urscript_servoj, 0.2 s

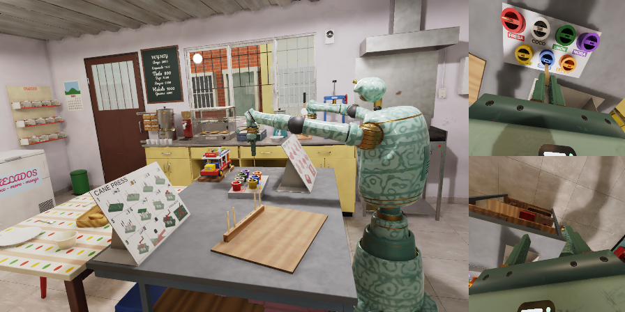R joints 114 44 -98 60 140 -121 95, 592 -392 1077, 0 0 -100, -62 -78 0, 69. L joints 112 24 -101 38 142 -118 76, 650 305 1075, 1 -1 -100, 40 -91 1, 9. Torso joints 304. Base. Camera -239 1610 1413, 61 -77 -21, -79 -61 -7
servoj([1.9860, 0.7721, -1.7119, 1.0389, 2.4400, -2.1117, 1.6614]) # right
rq_move(94) # right
servoj([1.9550, 0.4205, -1.7687, 0.6560, 2.4774, -2.0550, 1.3345]) # left
rq_move(235) # left
set_torso([0.304])
set_base([0.000, 0.000, 0.0000])

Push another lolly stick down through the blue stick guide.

servoj([1.9858, 0.7715, -1.7118, 1.0377, 2.4400, -2.1117, 1.6610]) # right
servoj([1.9365, 0.4181, -1.7554, 0.6464, 2.4572, -2.0440, 1.2704]) # left
rq_move(255) # left
set_base([0.000, 0.000, -0.0002])
